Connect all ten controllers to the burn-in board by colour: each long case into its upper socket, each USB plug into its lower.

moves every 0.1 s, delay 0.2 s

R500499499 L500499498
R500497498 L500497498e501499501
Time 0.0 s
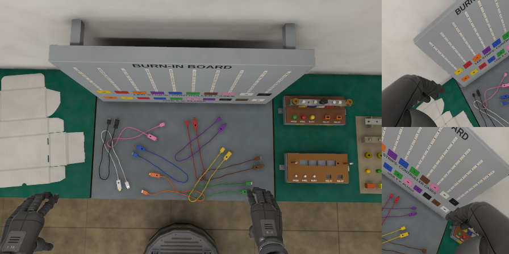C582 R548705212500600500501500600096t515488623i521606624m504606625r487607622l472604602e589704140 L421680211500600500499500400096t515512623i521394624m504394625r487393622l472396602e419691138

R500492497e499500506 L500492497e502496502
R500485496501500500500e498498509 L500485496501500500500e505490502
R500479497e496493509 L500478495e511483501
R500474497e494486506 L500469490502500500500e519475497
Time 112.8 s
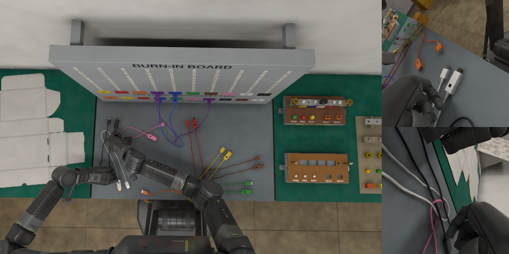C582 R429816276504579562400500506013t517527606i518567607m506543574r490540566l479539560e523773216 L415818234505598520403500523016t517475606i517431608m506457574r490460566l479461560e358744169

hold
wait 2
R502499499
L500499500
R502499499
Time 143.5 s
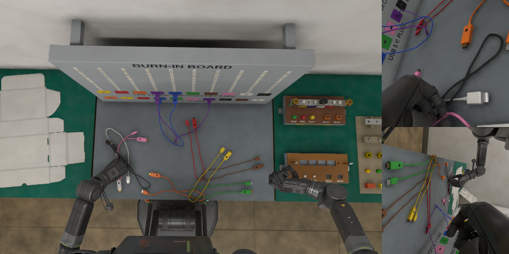C582 R590782241466559573409500458016t517525607i517569608m506544574r490540566l479539559e623698164 L428821241488598518417500444000t517460608i520450609m506456574r490460566l479461559e389773148

L500498501t501494499
L500495501t502495496i501506496m500500499r500500499
L499492501t502491493i502511493m500500497r500500497l500500498
L499490501t503487490i503514490l501500497
L499491500m500500497r500500497
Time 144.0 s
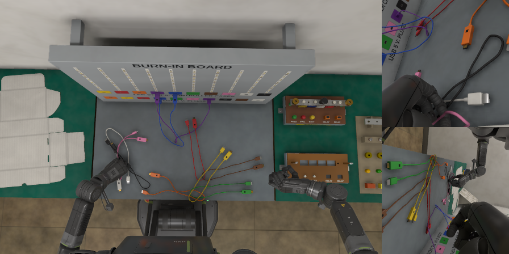C582 R590782241466559573409500458016t517525607i517569608m506544574r490540566l479539559e623698164 L429820241489598518417500444000t517458608i520448609m506456574r490460566l479461559e389773148

Lm500500497r500500497l501499497
Lm500500497r500500497
L499500501m500500497r500500497l500500498
Lm500500497r500500497l500500498
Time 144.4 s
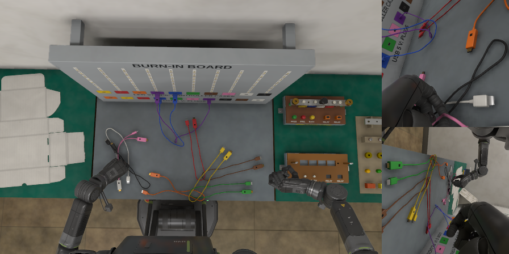C582 R590782241466559573409500458016t517525607i517569608m506544574r490540566l479539559e623698164 L429817240488598518417500444000t516458607i519449608m506456570r490460562l479460556e388772148

L498499502m500500497l500500498
L496494504m500500497r500499497l500499498
L492489507500502500500m500500497
L487487511500507500500l500499499
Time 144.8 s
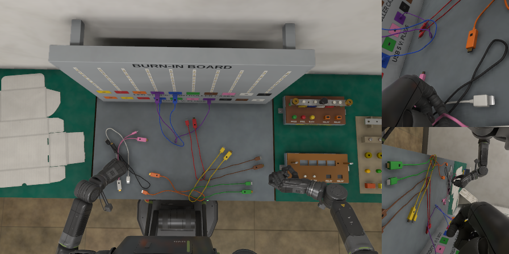C582 R590782241466559573409500458016t517525607i517569608m506544574r490540566l479539559e623698164 L428817241488598518417500444000t516458607i519449608m507456565r490460558l479460553e388772149

L483488514501513500500m500499498r499499499l500499499
R499499501 L480490516501517501500e473486524
L479492516502520501500r500499499e475486524
L480495515502521500500r500498499
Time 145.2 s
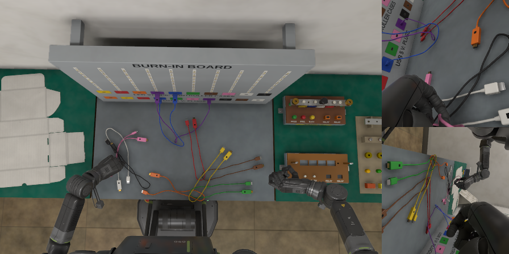C582 R590782241466559573409500458016t517525607i517569608m506544574r490540566l479539559e623698164 L423812245490598520411500454000t516458607i519449608m507456563r490459557l478458551e381769154

L481497515502521500500
L482498514502521500500
L483499514502521500500
L484500514502521500500
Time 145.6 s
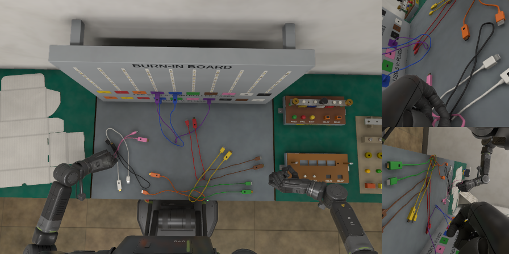C582 R590782241466559573409500458016t517525607i517569608m506544574r490540566l479539559e623698164 L416810251495597524402500480000t516458607i519449608m507455563r490457556l478458551e372764163

L485501514502522500500
L486502514501521500500
L486502514501521500500
L485502515502521500500
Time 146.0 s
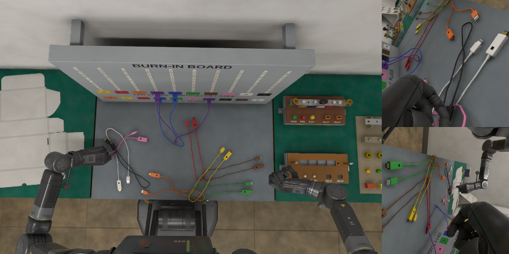C582 R590782241466559573409500458016t517525607i517569608m506544574r490540566l479539559e623698164 L410810256503596527400501509000t516458607i519449608m507455563r490457556l478458551e369761173

L486502515502522500500
L486503515502521499500
L486504516502521499500
L486505517502521499500
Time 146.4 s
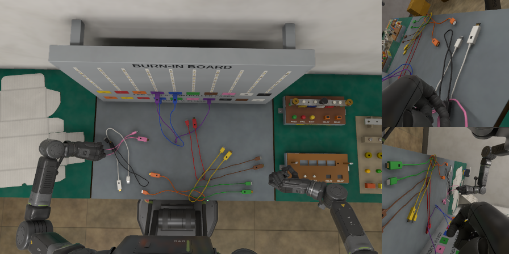C582 R590782241466559573409500458016t517525607i517569608m506544574r490540566l479539559e623698164 L405811261511595527407500538000t516458607i519449608m507455563r490457556l478458551e369760184

L485505518501521500500
L484507519501520500500
L485508520501520499500
L487511520501516499500
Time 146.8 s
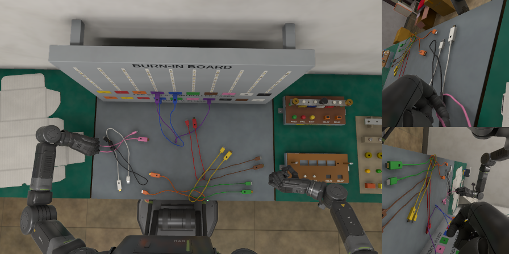C582 R590782241466559573409500458016t517525607i517569608m506544574r490540566l479539559e623698164 L400813267520595525422500562000t516458607i519449608m507455563r490457556l478458551e372759197

L490513519501512499500
L495516515501507500500
L500516511
L501511506
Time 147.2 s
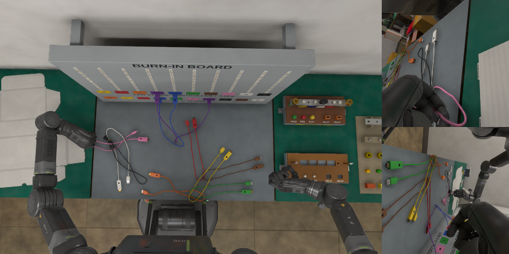C582 R590782241466559573409500458016t517525607i517569608m506544574r490540566l479539559e623698164 L396818275527594522436501577000t516458607i519449608m507455563r490457556l478458551e378757212

hold
hold
hold
hold
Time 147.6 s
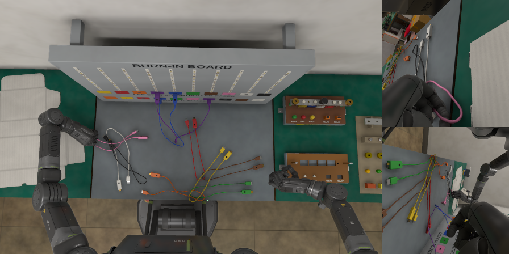C582 R590782241466559573409500458016t517525607i517569608m506544574r490540566l479539559e623698164 L396822277527594521437500578000t516458607i519449608m507455563r490457556l478458551e382757217

hold
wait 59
R489502499500498500500
R477504499499495500500
R464507498497491500500
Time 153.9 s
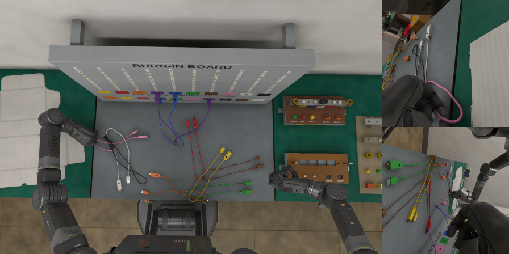C582 R590782241466559573409500458016t517525607i517569608m506544574r490540566l479539559e623698164 L396822277527594522437500577000t516458607i519449608m507455563r490457556l478458551e382757217

R457508498495488499500
R451510497494484499500
R448510497493482498500
R448510497493480498500
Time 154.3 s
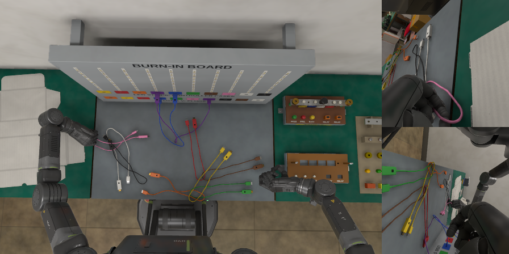C582 R578785240459562567414499449016t517525607i517569608m506544574r490540566l479539559e624701167 L396822277527594522437500577000t516458607i519449608m507455563r490457556l478458551e382757217

R448510497493480497500
R448510497493480497500
R446511496494481496500e492534538
R448510496495483497500
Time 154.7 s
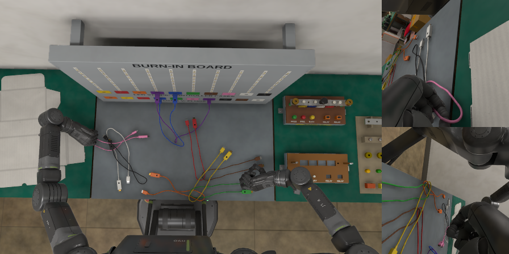C582 R558789238446568549430496429016t517525607i517569608m506544574r490540566l479539559e624711177 L396822277527594522437500577000t516458607i519449608m507455563r490457556l478458551e382757217

R450509497496487497500
R451509497496491496500
R449509498497494494500
R446509498497494492500
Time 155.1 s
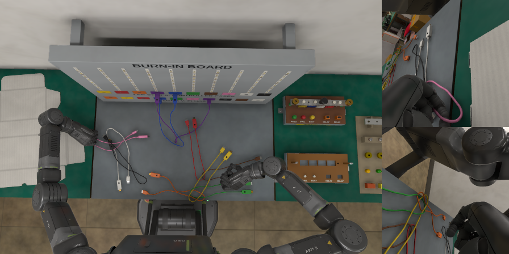C582 R537794236440574531448493415016t517525607i517569608m506544574r490540566l479539559e620724191 L396822277527594522437500577000t516458607i519449608m507455563r490457556l478458551e382757217

R443509498497493491500
R441509499497492489500
R441509499496491488500e452519558
R442509499496491487500
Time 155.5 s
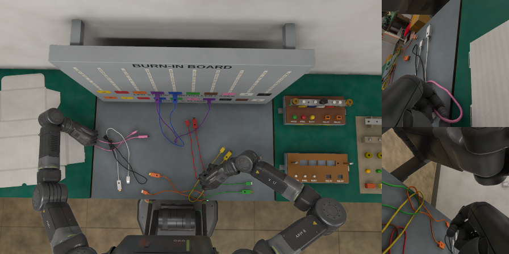C582 R516798235445580522455494411016t517525607i517569608m506544574r490540566l479539559e611735208 L396822277527594522437500577000t516458607i519449608m507455563r490457556l478458551e382757217

R442509498497490486500
R442509497498490486500
R441509497498490487500
R442511497499491488500
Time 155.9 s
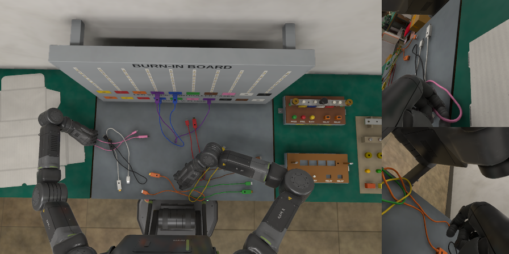C582 R494803235458590511466496406016t517525607i517569608m506544574r490540566l479539559e590741230 L396822277527594521437500577000t516458607i519449608m507455563r490457556l478458551e382757217

R444512496499492489500
R451515495500494491500
R457517495500495493500
R465518494500497496500
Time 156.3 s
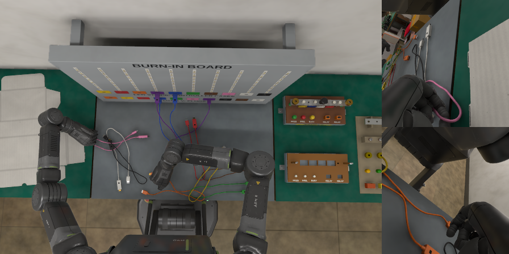C582 R471808234473596505478499402016t517525607i517569608m506544574r490540566l479539559e560745243 L396822277527594521437500577000t516458607i519449608m507455563r490457556l478458551e382757216

R472517494
R479516495
R484513496
R491507497e489508494
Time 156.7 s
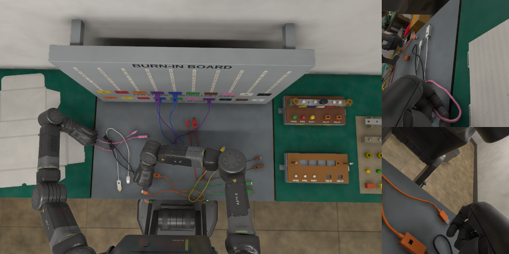C582 R457815232480598503483500402016t517525607i517569608m506544574r490540566l479539559e540748243 L395822277527594522437500577000t516458607i519449608m507455563r490457556l478458551e382757216

L501499499
hold
hold
hold
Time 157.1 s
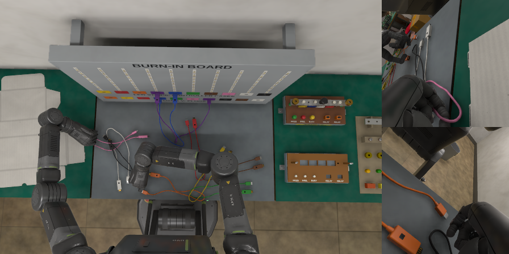C582 R452819231479598503482500402016t517525607i517569608m506544574r490540566l479539559e535751241 L396822277527594522437500577000t516458607i519449608m507455563r490457556l478458551e382757216

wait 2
R502499498
hold
R502499498
hold
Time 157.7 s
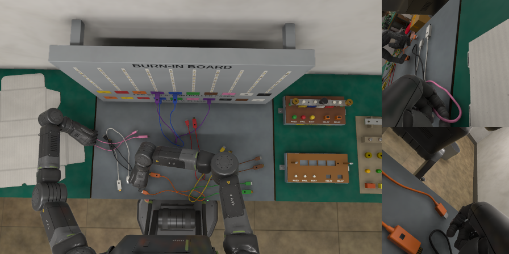C582 R452818231479598503482500402016t517525607i517569608m506544574r490540566l479539559e536751241 L396822277527594521437500577000t516458607i519449608m507455563r490457556l478458551e382757216

hold
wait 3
R501503499t500505500i501495500
R501507499
R501510499i501495500
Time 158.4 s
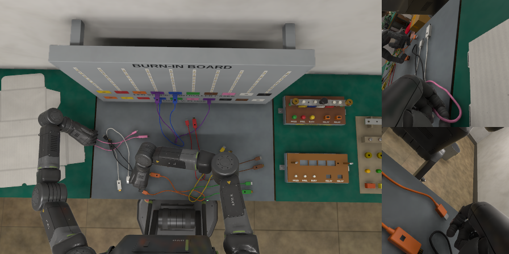C582 R452819230479598503482500402016t517525607i517569608m506544574r490540566l479539559e536751241 L396822277527594521437500577000t516458607i519449608m507455563r490457556l478458551e382757216

R501509499t500502500i500496500e496509494
R501508499e497511492
R501507499t500502500e497511492
Rt500499499i500498499e497506496
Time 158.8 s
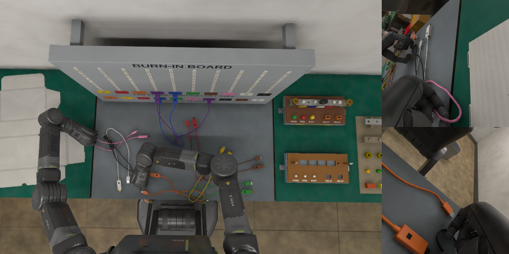C582 R453822230479598503482500402008t517530607i518563608m506544574r490540566l479539559e535753240 L396822277527594521437500577000t516458607i519449608m507455563r490457556l478458551e382757216

R501502500t501504497i501494497m500500498r500500498l500500499
Rt501509496i502489496m500500497r500500497l501500497
Rt501511495i502488495m500500497
Rt500507498i501493498m500500497r500500497l501501497
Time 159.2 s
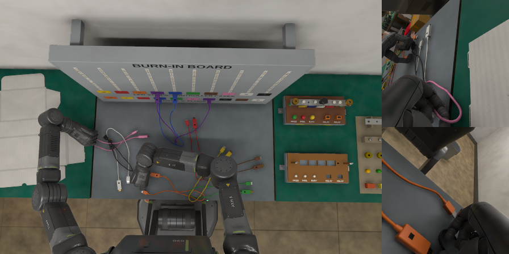C582 R452824230479598503482500402004t518533605i518559606m506544573r490540565l479539559e535755238 L396822277527594522437500577000t516458607i519449608m507455563r490457556l478458551e382757217

Rt500502500i500497500m500500497r500500497
Rt501506498i501494498m500500497l500500498
R501499500t501507497i502492497m500500497r500500497l500500498
R501496500t501508497i502491497m500500497l500500498
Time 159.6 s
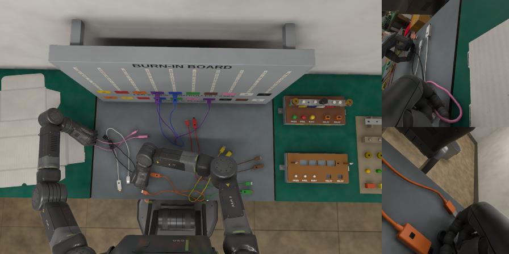C582 R452824230479598503482500402000t518539603i519553605m506544569r491540561l479540555e535755238 L396822277527594522437500577000t516458607i519449608m507455563r490457556l478458551e382757217

R502493499i500491496m500500497r500501497l500501498
R502488499t500510495i499491495m500500497l500501498
R501486499t501509496i502492496m500501498r499501498
R500489499t500505498i501495498m500501498l500501499
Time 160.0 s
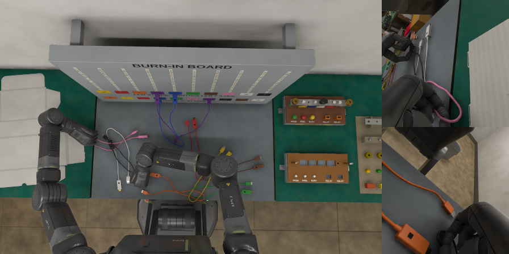C582 R453822230479598504482500402000t518539605i519552607m506544564r491541558l479540552e536754239 L396822277527594521437500578000t516458607i519449608m507455563r490457556l478458551e382757217

Rr499501499l500501499
hold
Rr500502499
hold
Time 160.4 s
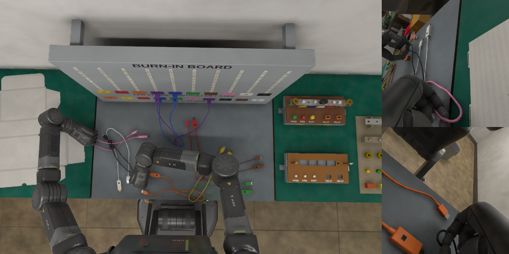C582 R452819230479598503482500402000t518539606i519552608m506545562r490542556l478541551e536753240 L396822277527594522437500578000t516458607i519449608m507455563r490457556l478458551e382757217

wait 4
R503493498
R503487498t500507496i501493496
R500479502t501508496
R494473505i502492495
R489467510500499503500
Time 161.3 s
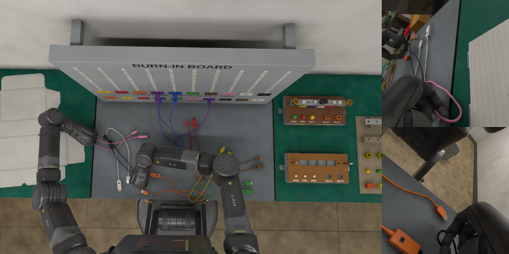C582 R453817230479598504482500402000t518539606i519551608m506545562r490543556l478542551e537753240 L396822277527594521437500577000t516458607i519449608m507455563r490457556l478458551e382757217

R486464513500499506500
R484460517501500510500
R482455518501500512500
R480451519501500515500
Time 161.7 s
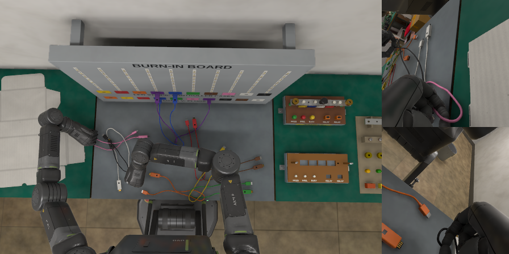C582 R449806234476597503483499401000t518539606i519551608m506545562r490543556l478542551e536748243 L396822277527594521437500577000t516458607i519449608m507455563r490457556l478458551e382757217

R479449519500500517500
R479447520500500519500
R481447519500500520500
R484444516501500520500e504485507
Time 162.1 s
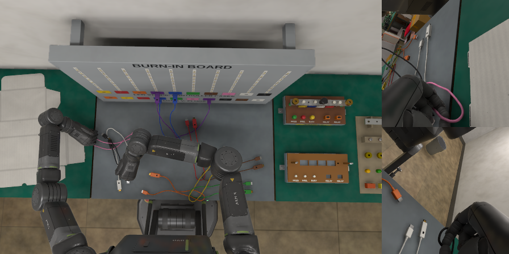C582 R440787241458591504483497401000t518539606i519551608m506545562r490543556l478542551e536743246 L396822277527594521437500578000t516458607i519449608m507455563r490457556l478458551e382757216

R489443512501500520500t501509495i502491494e507486507
R495440506501500520500t501508496i502492495
R501440500500500519500t501509495i502491494
R508443492500500516500t501511494i502490493
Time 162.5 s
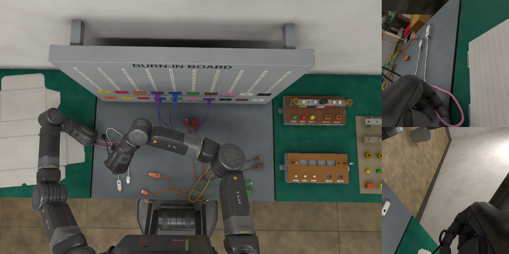C582 R433765248436577505485493401000t518539606i519551608m506545562r490543556l478542551e537738248 L396822277527594521437500578000t516458607i519449608m507455563r490457556l478458551e382757216

R514449487500500514500t502513493i503488492
R519462482500500511500t502515491i503486490
R520474482500500508500t502516490i503485489
R514487487t503518488i504483487
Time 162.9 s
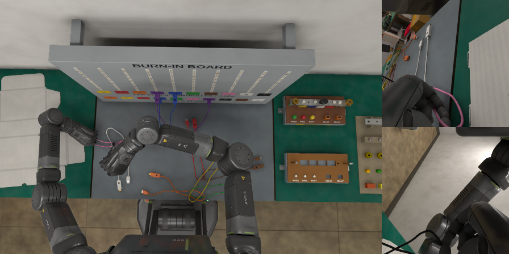C582 R435741246419559505487490401000t518540606i519551608m506545562r490543556l478542551e546736249 L396822277527594521437500577000t516458607i519449608m507455563r490457556l478458551e382757216

hold
Rt502517489i503484488
Rt502512493i503488492r500501499
Rt501509495i502491494
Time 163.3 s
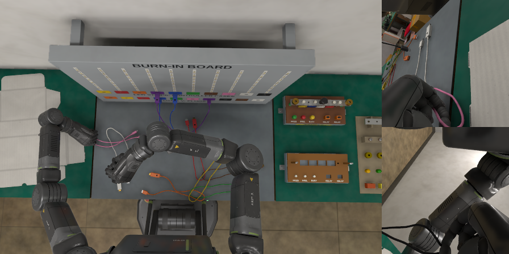C582 R439736242416555505487489401000t518540606i519551608m506545562r490543556l478542551e550737248 L396822277527594522437500577000t516458607i519449608m507455563r490457556l478458551e382757216

hold
hold
hold
hold
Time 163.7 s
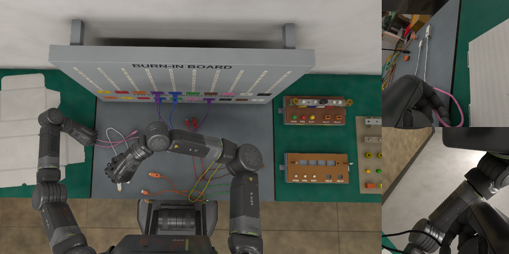C582 R439736242417555504487489401000t518540607i519551608m506545562r490544555l478542551e550737248 L396822277527594521437500578000t516458607i519449608m507455563r490457556l478458551e382757216

hold
hold
hold
hold
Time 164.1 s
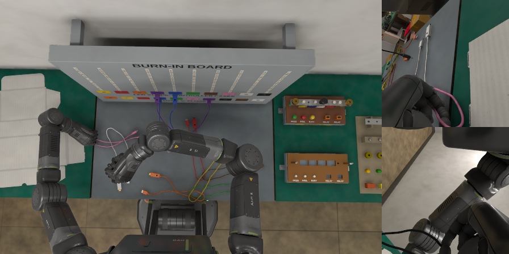C582 R439736242417555504487489401000t518540607i519551608m506545562r490544555l478542551e550737248 L396822277527594521437500578000t516458607i519449608m507455563r490457556l478458551e382757216

hold
hold
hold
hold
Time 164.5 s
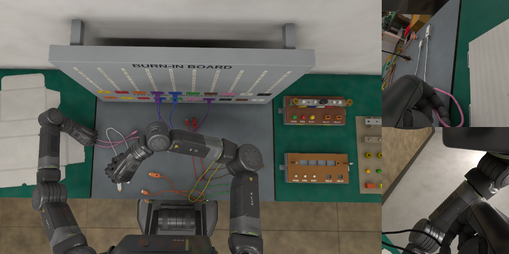C582 R439736242417555504487489401000t518540607i519551608m506545562r490544555l478542551e550737248 L396822277527594521437500577000t516458607i519449608m507455563r490457556l478458551e382757216

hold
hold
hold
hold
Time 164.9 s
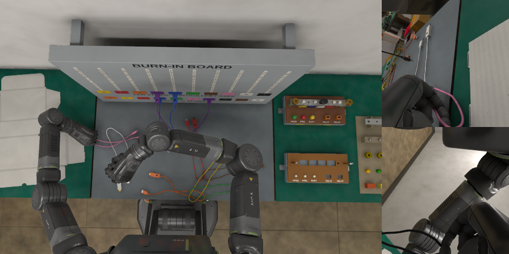C582 R439736242417555504487489401000t518540607i519551608m506545562r490544555l478542551e550737248 L396822277527594521437500577000t516458607i519449608m507455563r490457556l478458551e382757216

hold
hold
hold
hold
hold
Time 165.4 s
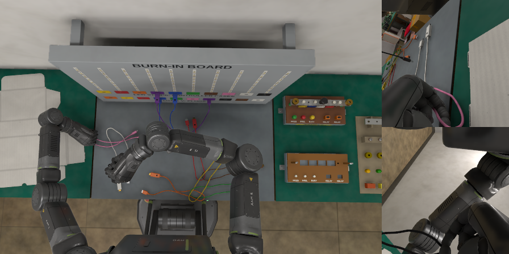C582 R439736242417555504487489401000t518540607i519551608m506545562r490544555l478542551e550737248 L396822277527594521437500577000t516458607i519449608m507455563r490457556l478458551e382757216

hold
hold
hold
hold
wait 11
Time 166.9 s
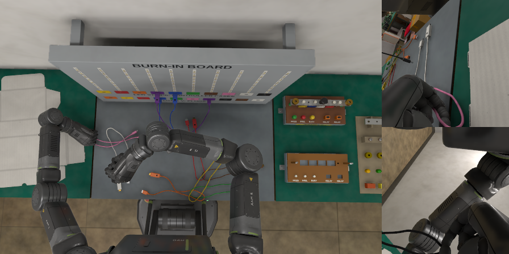C582 R439736242417555504487489401000t518540607i519551608m506545562r490544555l478542551e550737248 L396822277527594521437500577000t516458607i519449608m507455563r490457556l478458551e382757216

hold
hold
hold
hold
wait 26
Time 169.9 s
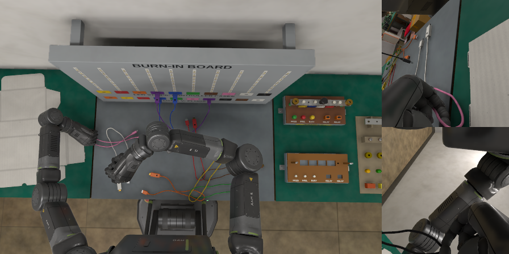C582 R439736242417555504487489401000t518540607i519551608m506545562r490544555l478542551e550737248 L396822277527594521437500577000t516458607i519449608m507455563r490457556l478458551e382757216

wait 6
R503499499
R513497499501501500500
R526495500502501499500
R539492501504502498500
R547491501505502497500
R554490501506503496500
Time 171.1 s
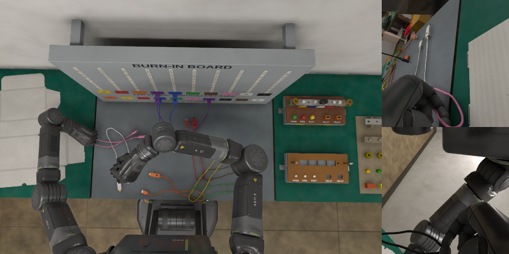C582 R445735242417556506486491401000t518540607i519551608m506545562r490544555l478542551e554737248 L396822277527594521437500577000t516458607i519449608m507455563r490457556l478458551e382757216

R559490501507504495500t501510494i502490493
R561490501508505494500t502512493i503489492
R562492500508505493500t502514492i503487491
R561494499509505493500t502515490i503485489
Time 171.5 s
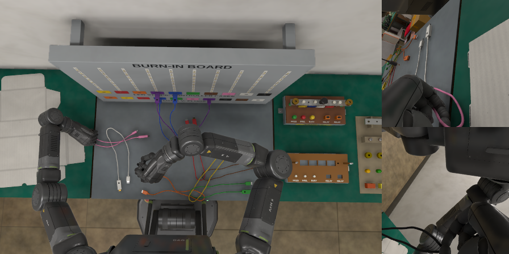C582 R469731244422560517480502402000t518540607i519551608m506545562r490544555l478542551e577731243 L396822277527594521437500577000t516458607i519449608m507455563r490457556l478458551e382757216

R561495498509505493500t503517489i504484488
R561496498508506492500t503519487i504482486
R562497498508507492500
R561498498507507492500
